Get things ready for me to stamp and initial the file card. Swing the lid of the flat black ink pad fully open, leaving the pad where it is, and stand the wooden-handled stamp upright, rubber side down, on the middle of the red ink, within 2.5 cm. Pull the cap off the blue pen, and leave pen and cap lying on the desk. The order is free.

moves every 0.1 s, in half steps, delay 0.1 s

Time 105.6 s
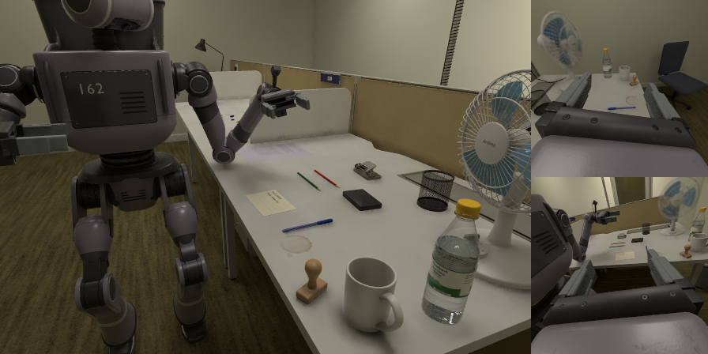C521 R399534402585507552552501414094e318573422 L517536471530508405406518472094e457587541

hold
L508508498507500503500
L522522497515498505500
L538538494525498509500
L548548493532498513500
L552554492536498514500
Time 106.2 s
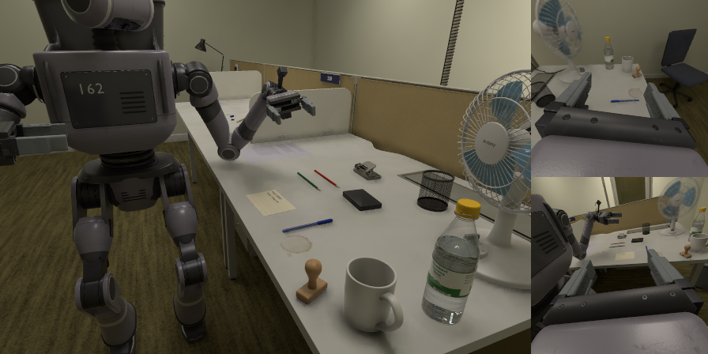C521 R399534402585507552552501414094e318573422 L523542470530524408405517474094e465583545

L554556494538496514500
L554556494538496514500
L552554494538496514500
L552554496538496516500
L552552496538496514500
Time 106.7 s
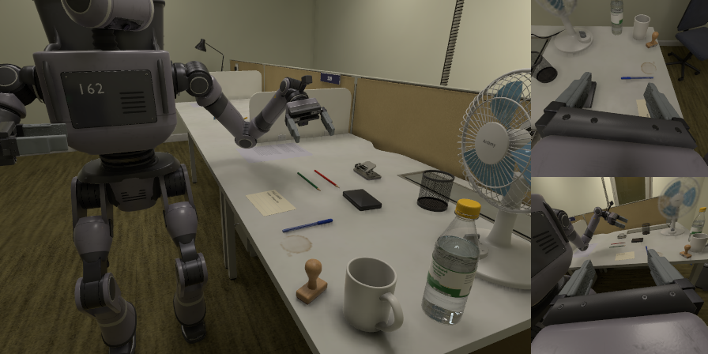C521 R399534402585507552552501414094e318573422 L536555468527554421404513476094e479574549

L552552496538496514500
L551552497538498514500
L552552496538498514500
L551552497536498514500
L551552499538496514500
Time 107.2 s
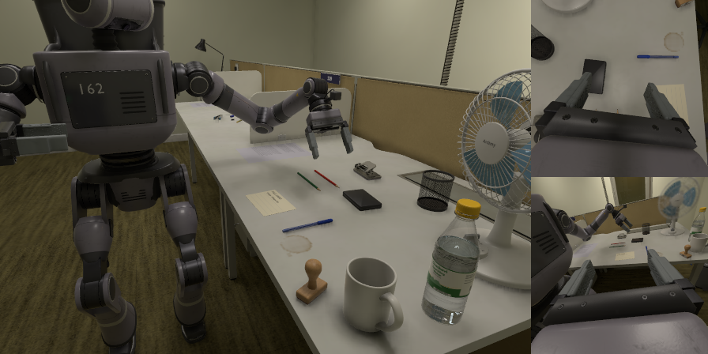C521 R399534402585507552552501414094e318573422 L551570467518583447403507478094e499556546

L551550499538496514500
L547544498534496513500
L539536499527498510500e538444459
L533530501523498509500e528464453
L531530501522498507500e523480446
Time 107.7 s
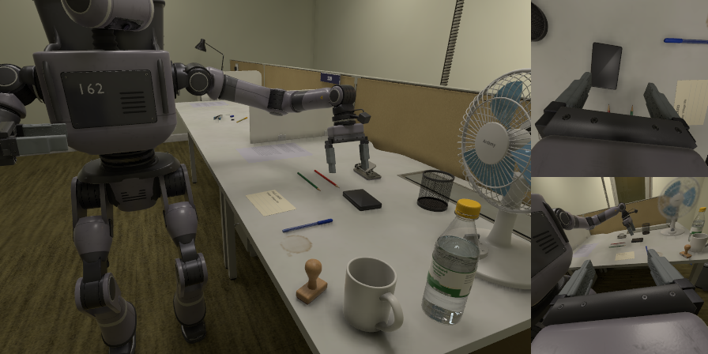C521 R399534402585507552552501414094e318573422 L562581467509596473403503477094e510539536

L533528501522498507500e516494437
L533528499522498507500
L530526497522498507500
L530528497522498507500
L530524497520498506500
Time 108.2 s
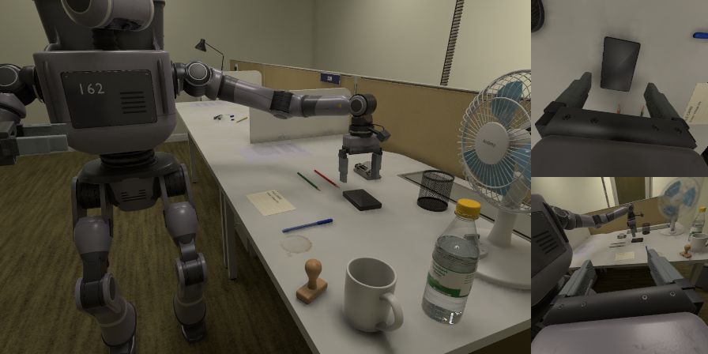C521 R399534402585507552552501414094e318573422 L570588468502600493403500475094e513540517

L520516498513500505500
L508506498506500501500
hold
hold
L502500500500500500500
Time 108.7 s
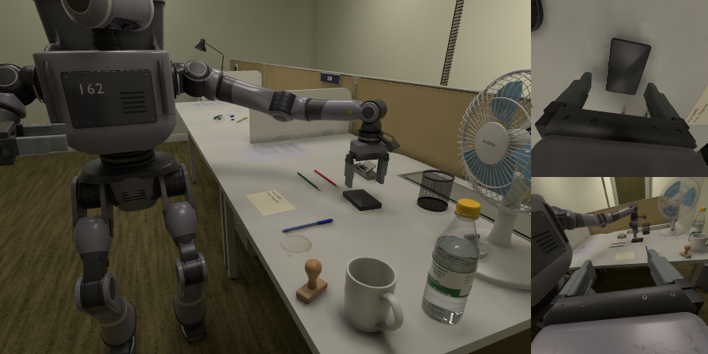C521 R399534402585507552552501414094e318573422 L572591467500600500403500475094e513539508

hold
hold
L491526490
L486552483500498500500
L489556486
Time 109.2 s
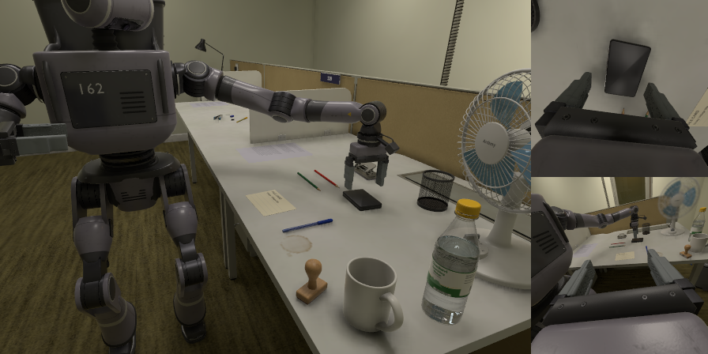C521 R399534402585507552552501414094e318573422 L571596465500600500403500475094e512541507

L495538495
L498516500
L500506500
hold
L500500500500500500461
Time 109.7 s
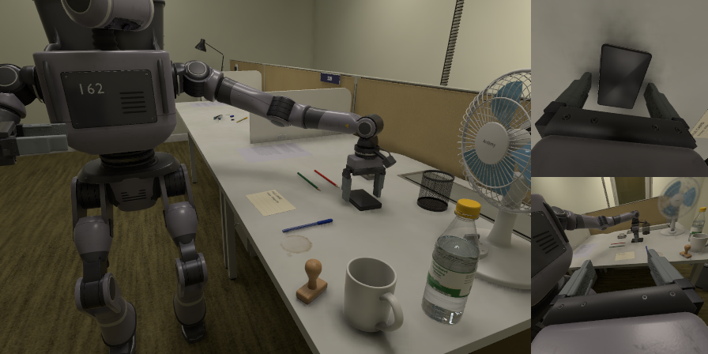C521 R399534402585507552552501414094e318573422 L570601465500600500403500474094e511543507

hold
hold
hold
hold
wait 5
Re489496496
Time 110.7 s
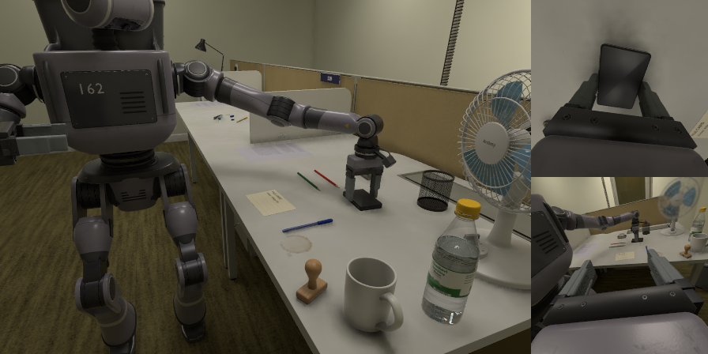C521 R399534402585507552552501414094e318573422 L570601465500600500403500474071e511543507

Re471486490
Re458478485
Re455474483
R505502503e462476486 L500494500500502500500
R528518516498502500500e487494497 L500476498498506500500
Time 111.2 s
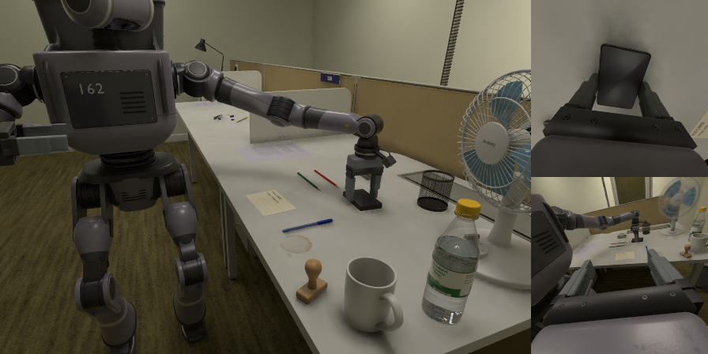C521 R400535402585507552552501414094e311569419 L570601465500600500403500474071e511543507

R553534533494504501500 L500454498496514499500
R565544543495504503500 L498438498492526500500
R565542541495504503500 L491436498490534502500
R567544540495504503500 L478442495488538503500
R567544540495504503500 L461456492490540502500
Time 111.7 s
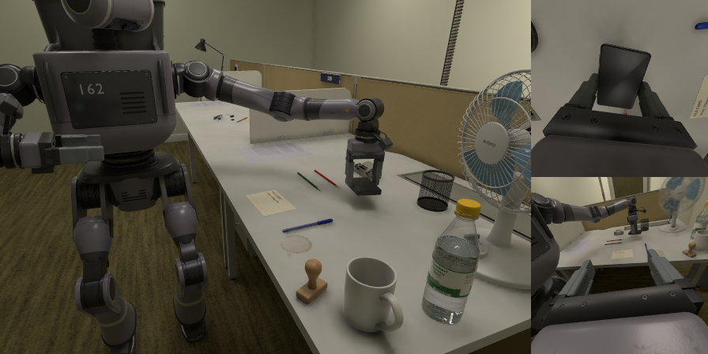C521 R414544411587511549549499413094e313571421 L569588464499600494400499494071e513540511

R565544541495504503500 L441474493490540502500
R567544540495504503500 L424486491488540503500e498500562
R567544540495506503500 L411494489488538503500
R565544541495506503500 L407500488491538504500
R565544541495504503500 L403500487491538504500
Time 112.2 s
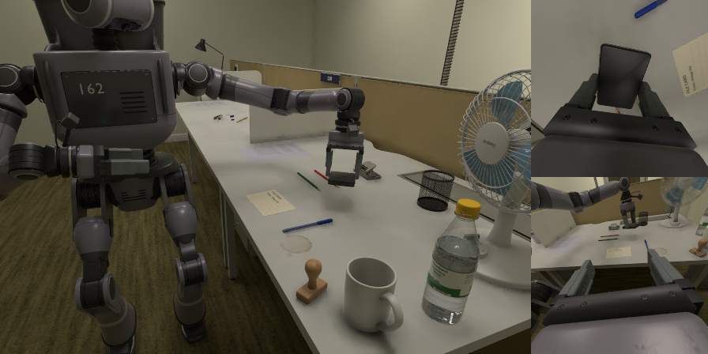C521 R431555422588515545546496411094e321575425 L552582462495599486404499529071e513538526

R565542541497504503500 L405500489489538505500e494480546
R565544541495504503500 L403500489488540503500e493486541
R565544541495504503500 L405500489488540503500
R565544541495504503500 L403500487488540503500
R565544543495504503500 L403500489489538505500
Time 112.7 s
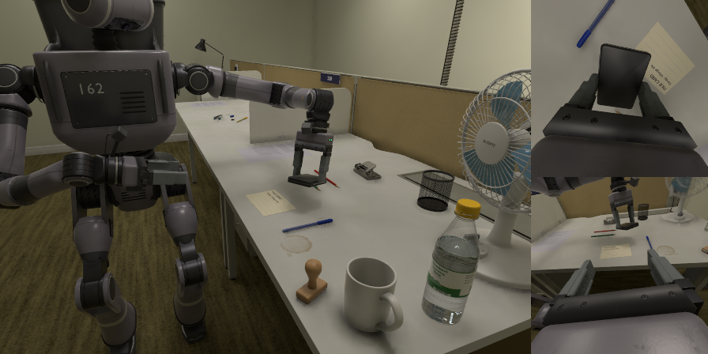C521 R448566432589519541543493410094e332578429 L527582459487597480421502561071e511534537

R565544541495504503500e548510532 L405500489489538505500
R565544541495506503500 L408498490488538503500
R565544541495506503500 L406498491488538503500
R560538538494504501500e545494517 L408498490490538502500
R547530528496502501500e535492510 L414500491490536502500
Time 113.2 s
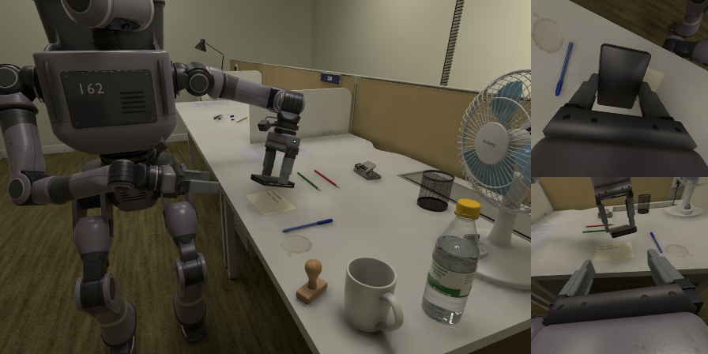C521 R465577443590523536539490409094e345580437 L502582456477595477446508584071e509539540

R531520518498502500500 L428500492492530502500
R514510509 L456500496494518501500
R505504503
L498500500
hold
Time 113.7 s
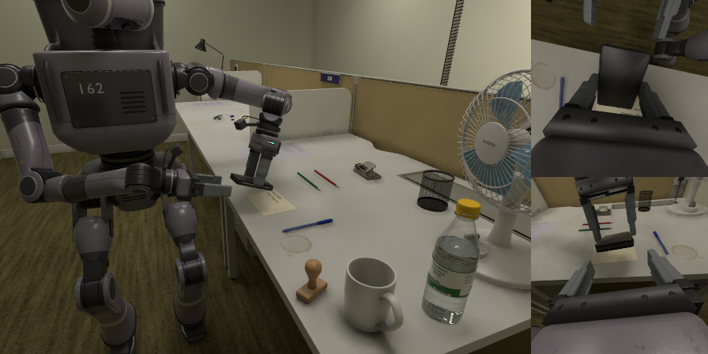C521 R471581446591524535539489408094e351579439 L490582454473593476462512592071e509540539

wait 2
Re495490477
Re493478459
Re493472452
R502498502e496470456
R516502509e512472471
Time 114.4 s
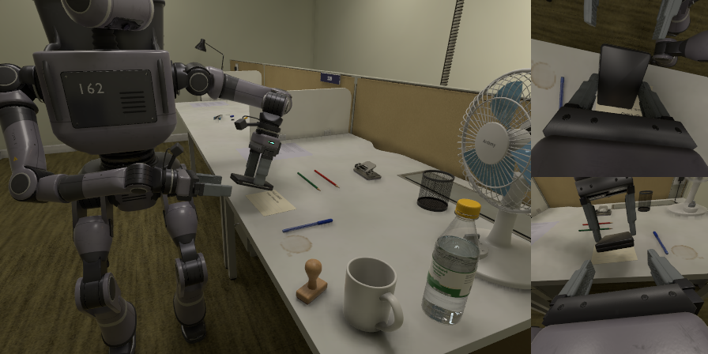C521 R471581446591524535539489408094e349575432 L490582454473593476462512592071e509540539

R535504521500502500500e532480495
R547508528
R547512524
R532510513
hold
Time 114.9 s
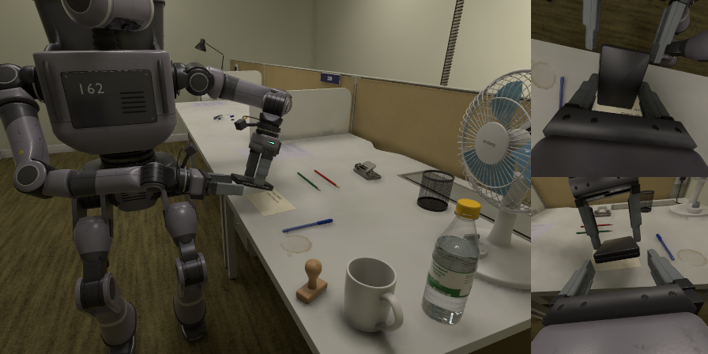C521 R479583451591524534538489408094e357571431 L490582454473593476462512592071e509540539

hold
R500500498500500502461
R500500500
hold
hold
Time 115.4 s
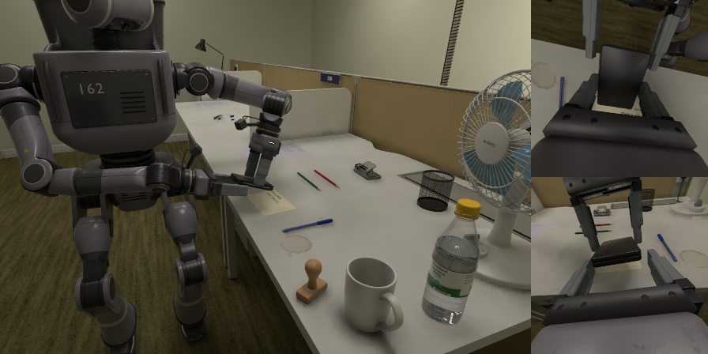C521 R481584451591525534538489408094e359570432 L490582454473593476462512592071e509540539

hold
hold
hold
hold
hold
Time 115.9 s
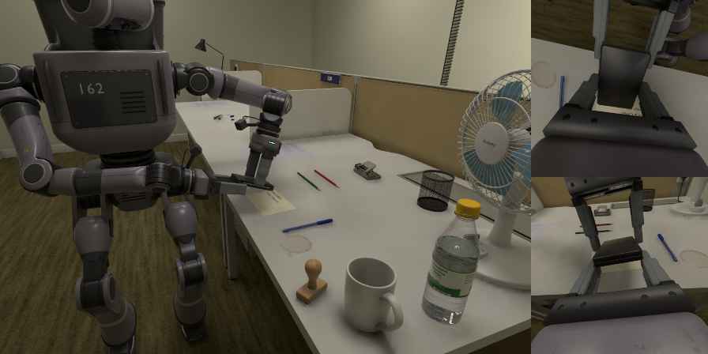C521 R481583452591525534538489408071e359570432 L491582454473593476461512591071e509540539

hold
L498496500507504505500
L500494500514506507500
L502492502523510509500
L502490502525510511500
L500494500518508508500
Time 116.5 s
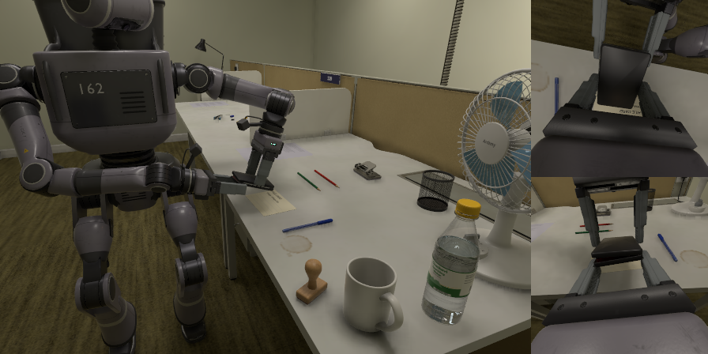C521 R481583452591525534538489408071e359570432 L491581454468594489466499594071e511540534

hold
L498500500
hold
L498500500498500500510
L498500500498500500509
hold
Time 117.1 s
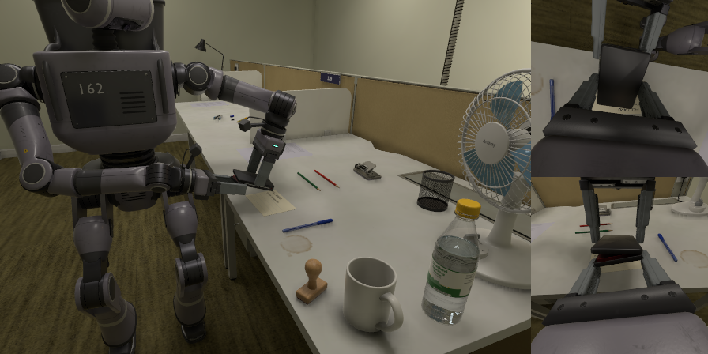C521 R481584452591525534538489408071e359570432 L491581454466594495467494594071e511542528

hold
L500502500498500500500
L496512499487494495500
L493522497475490491500e503448557
L494516499480492492500e504446544
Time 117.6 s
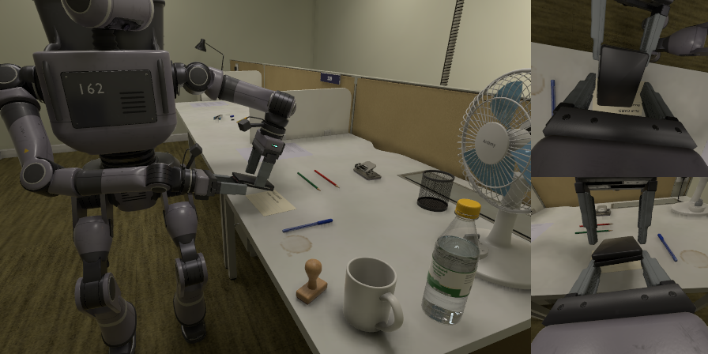C521 R481584452591525534538489408071e359570432 L491582454467594491466498594080e511541531

L498506498e504468516
Le501494504
L500500498498500500475
hold
L500500500500500500500
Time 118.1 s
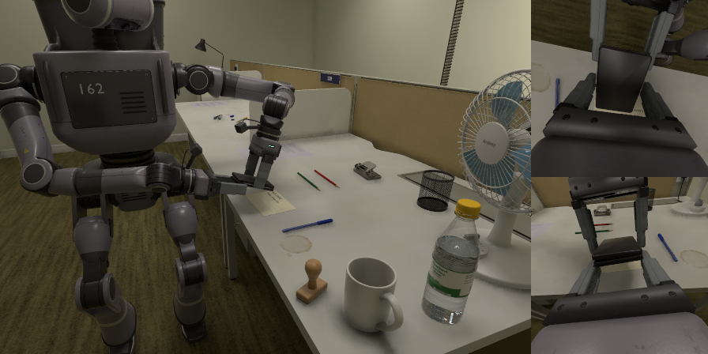C521 R481584452591525534538489408071e359570432 L490584454471594480463508593080e512534537

hold
hold
hold
R500500498500500498523
hold
hold
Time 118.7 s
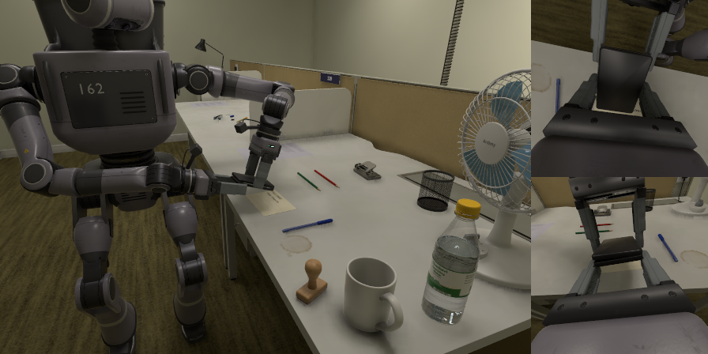C521 R481584452591524535538489408071e359570432 L490584454471594480463508592071e512534537

hold
hold
hold
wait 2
R462488484 L513498505
R421478469 L531498509500498500500
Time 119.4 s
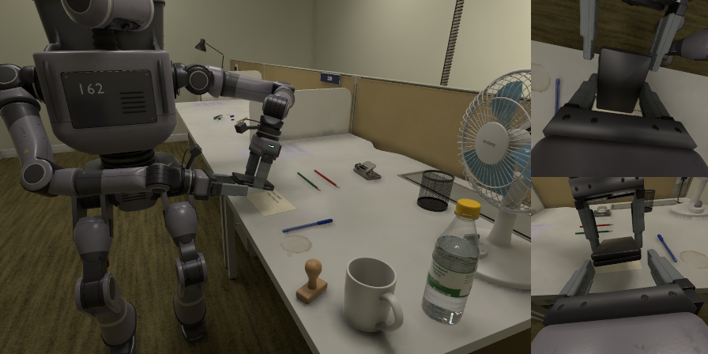C521 R481583451591524535538489408094e356571431 L490584454471594481463508593071e512533537

R399474461 L555498514504490499500
R409474467 L573500514506480499500
R442482478 L583500512508470498500
L584500510510464498500
R498498500 L586502507512462497500
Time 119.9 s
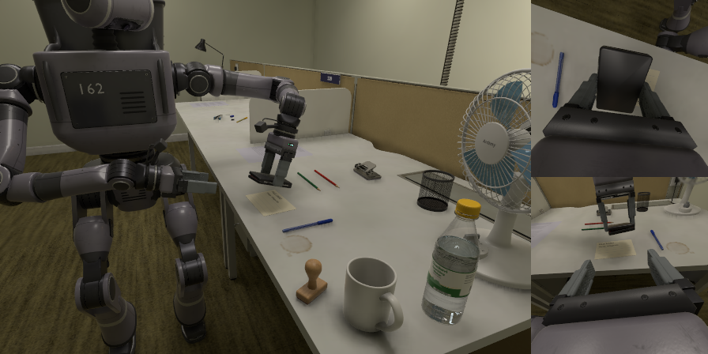C521 R461578444591524534538489408094e339572423 L504584457474594480451505587071e511530540

L586502507512462497500
L586500507512460497500e509474484
L584500508510462498500e505502485
L588500507510462498500
L586500507512460497500
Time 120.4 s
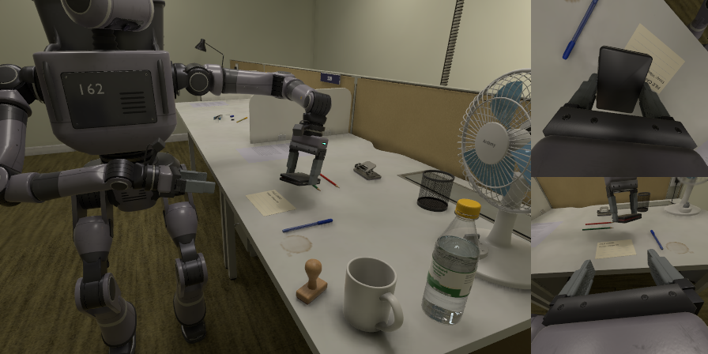C521 R461578444591524535538489408094e339572423 L527584459482597482424498565071e513526537

L584500508512460497500
L586500507512460497500
L586502509510462498500
L584502508511462495500
L582504508511460495500
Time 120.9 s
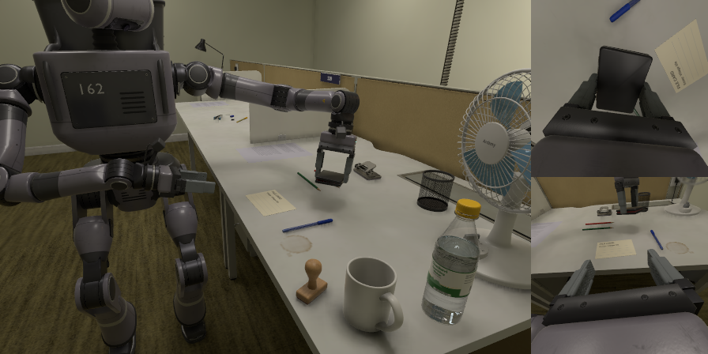C521 R461578444591524535538489408094e339572423 L548584462488598486406493535071e513536528

L576508508511460495500
L565518508512462497500
L551528507512462497500
L534544505510462498500
L517558502509462496500
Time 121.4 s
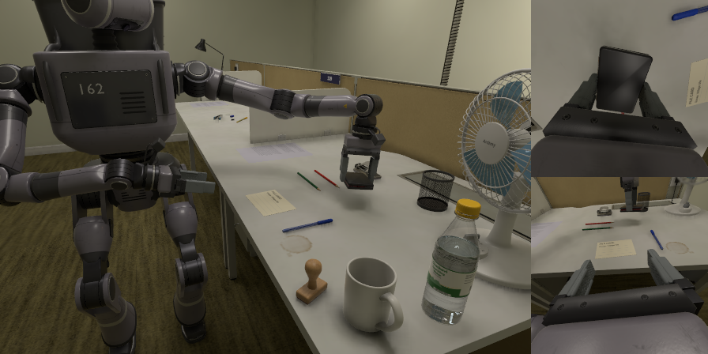C521 R461578444591524535538489408094e339572423 L567589464493600494400493496071e513539511

L506560501509468496500
L502554502508476498500
L502538502504486499500
L500522500
R498500500 L500508500
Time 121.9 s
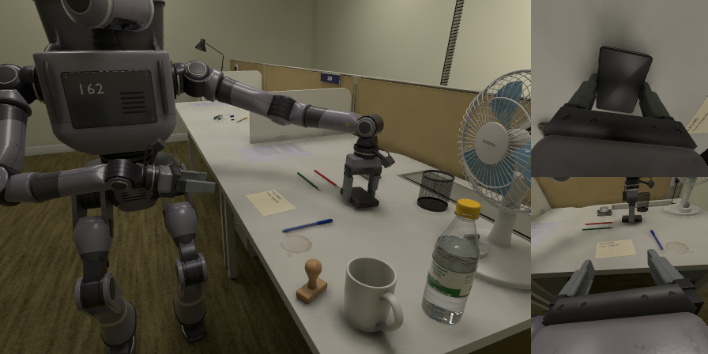C521 R461578444591524535538489408094e339572423 L568601464496600499403496474071e512542507

hold
hold
L500500500
L500500500500500500513
hold
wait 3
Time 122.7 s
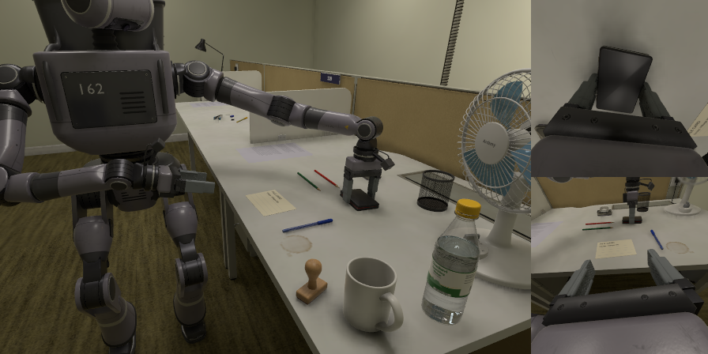C521 R461578444591524535538489408094e339572423 L568602464496600499403496474084e512543507

hold
L500500500500500498500
L500496500503500487500
L498492498508500474500
L495490497510500465500
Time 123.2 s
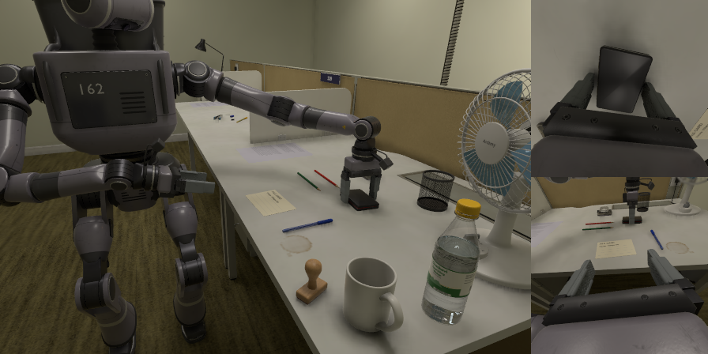C521 R461578444591524535538489408094e339572423 L568602464503600501403503474084e512543509

L493490497510500463500
L493488497510500461500
L495486495510500461500e498500529
L495486495510500463500e498502517
L495486497510500463500e497504513
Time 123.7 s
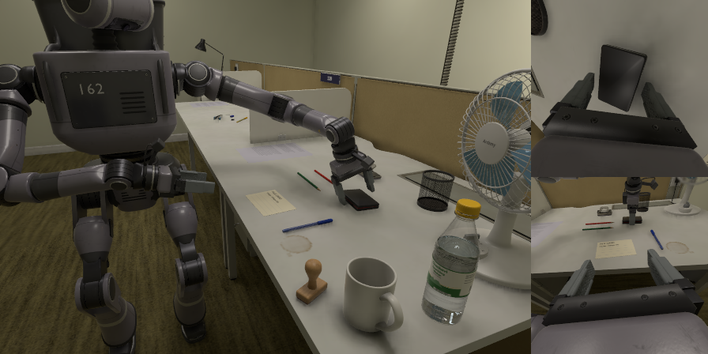C521 R461578444591524535538489408094e339572423 L567598463537593510411538476084e512543521

L495486497510500463500
L496488499509500467500
L498494498506500480500
L500498500502500491500
hold
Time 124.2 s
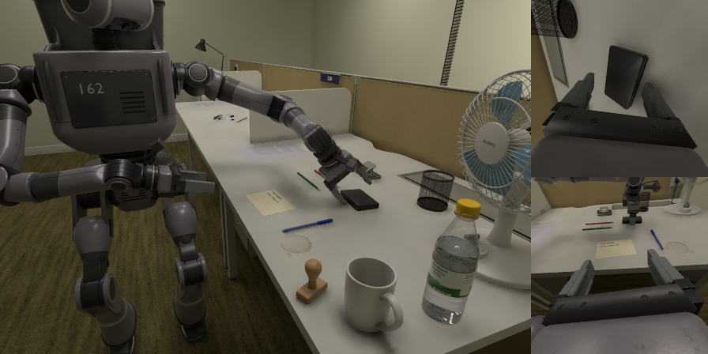C521 R461578444591524535538489408094e339572423 L566595463559579516424562480084e511544522

hold
hold
L509500504
L516498507
L518496506
L513496503
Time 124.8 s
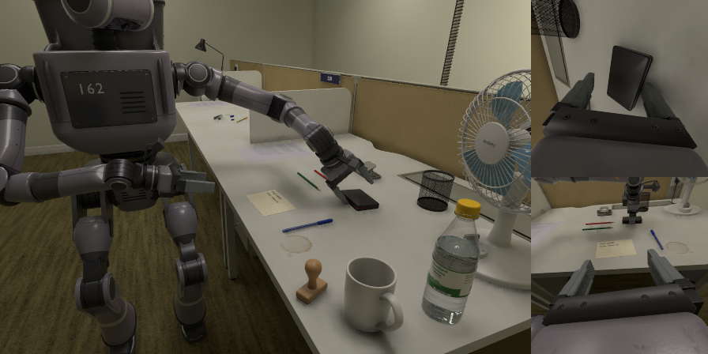C521 R461578444591524535538489408094e339572423 L568595464559579516424562480084e511544523

L511494502
L511494502
L509490502
L507484503
L507472503
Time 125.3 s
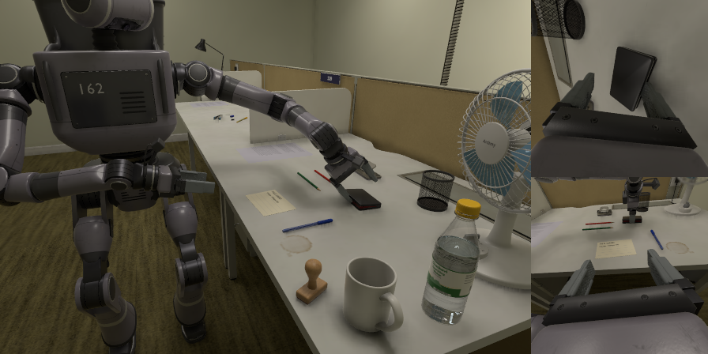C521 R461578444591524535538489408094e339572423 L571593464560579516424562480084e512543523

L511462502
L522456505
L533454509500498502500
L548458514499498504500
L556472514498500509460
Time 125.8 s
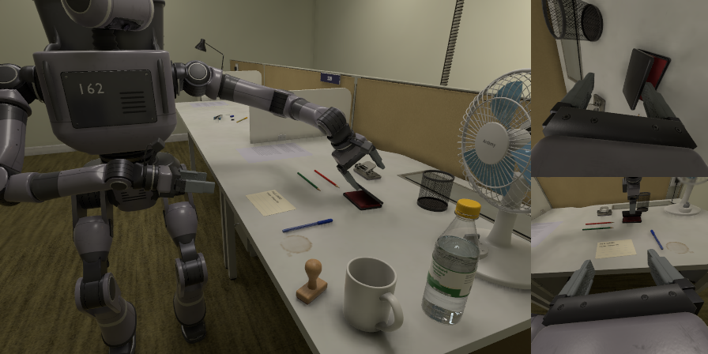C521 R461578444591524535538489408094e339572423 L578582466558580516423560479084e513539522

L563500516495500513500
L563526516496500517460
L555542514497500513460
L541542509497500507482
L522526505
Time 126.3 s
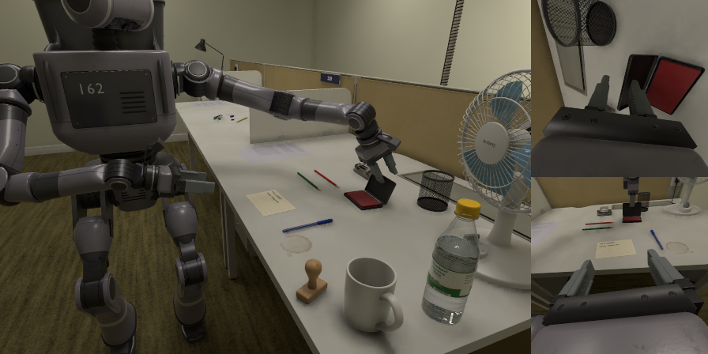C521 R461578444591524535538489408094e339572423 L591586470548586514417550477027e513540514

hold
R500500500 L500502500
hold
hold
hold
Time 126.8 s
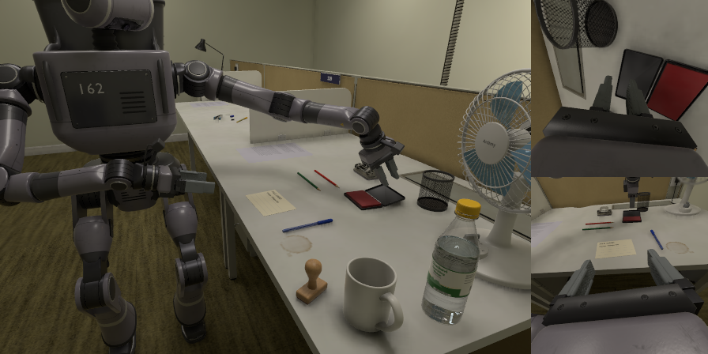C521 R461578444591524535538489408094e339572423 L593589470548587513417550477028e513540512

hold
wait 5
L488474484493500504500
L474450467487498505500
L459432448481496506500
L449434436477496507505
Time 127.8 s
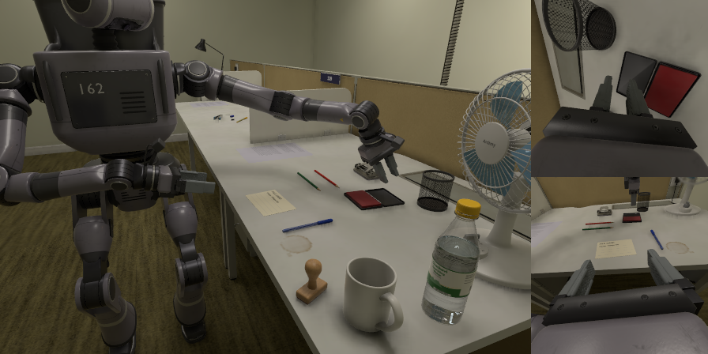C521 R461578444591524535538489408094e339572423 L590584467547588509416548474028e513539513

L439450422475496508500
L431476413477496507509
L425496404479496507500
L425502406481496506504e487528462
L425504406481496506500
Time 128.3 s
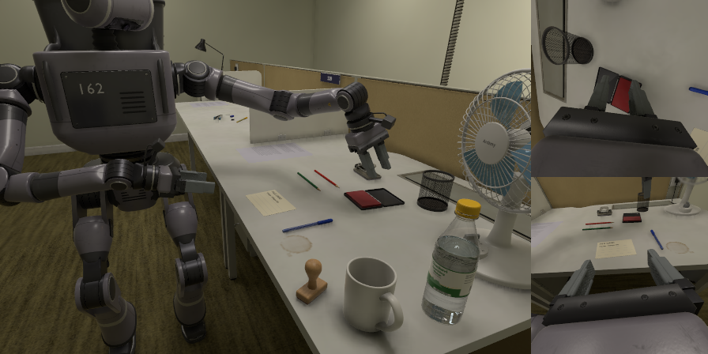C521 R461578444591524535538489408094e339572423 L572574444541591492415535461041e512541507

L428506408481496506504
L428506408482498504500
L425506406482498504504
L425506406481498506500
L427504406479496507504
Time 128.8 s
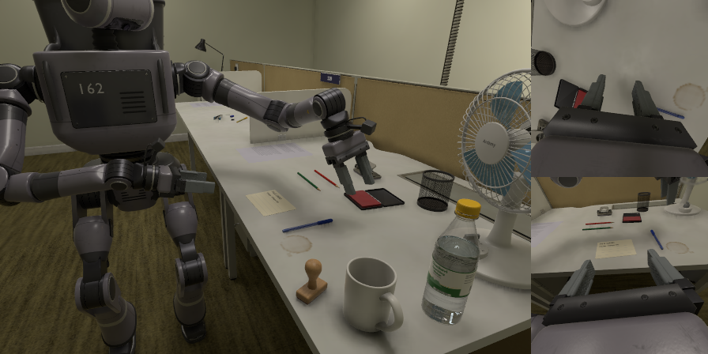C521 R461578444591524535538489408094e339572423 L555575422538590480415526455049e508546498

L428504408481496506500
L426504408481496506504
L428502408480498504500
L425504406480498504504
L427504406481496506500e468500448
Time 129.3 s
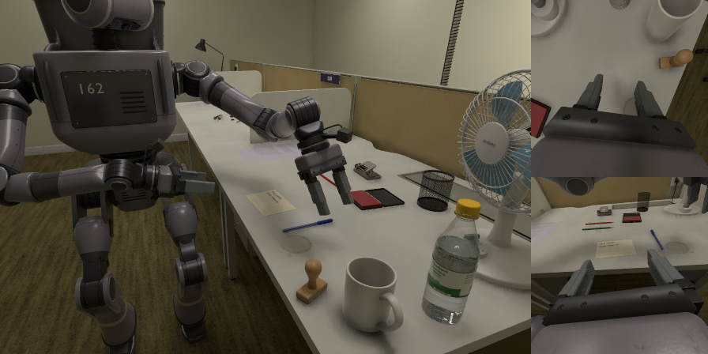C521 R461578444591524535538489408094e339572423 L536576398534587465415513449057e501550484

L428504408481496506503e470492449
L437502420483498506500e474490457
L449502438486498503500e480488468
L469502462e490490482
L488500484496500501500
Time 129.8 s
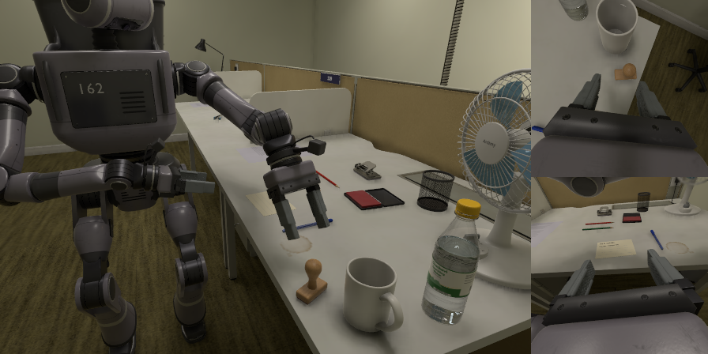C521 R461578444591524535538489408094e339572423 L519577376532583453416501445064e494548472

hold
hold
hold
L507520486
L514540472500500500494
